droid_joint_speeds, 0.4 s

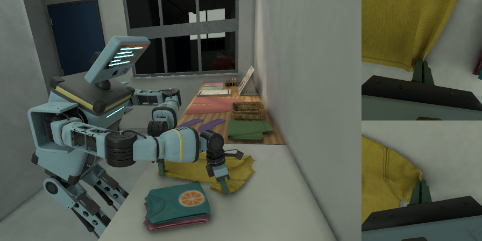R joints 117 26 -95 61 -96 71 -158, 695 -206 22, 22 4 -98, 27 -96 2, 3. L joints 122 -3 -101 91 -90 76 -86, 414 -107 18, 0 -4 -100, 0 -100 4, 3. Torso joints 355. Base. Camera 724 -956 556, -22 92 -31, 97 21 -7

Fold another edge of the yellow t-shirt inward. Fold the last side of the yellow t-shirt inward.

[0.11, -0.01, 0.06, 0.12, 0.00, 0.07, 0.25, 1.00, 0.04, 0.13, 0.06, 0.15, 0.01, -0.03, 0.00, 1.00, 0.000, 0.000, 0.000, 0.000]
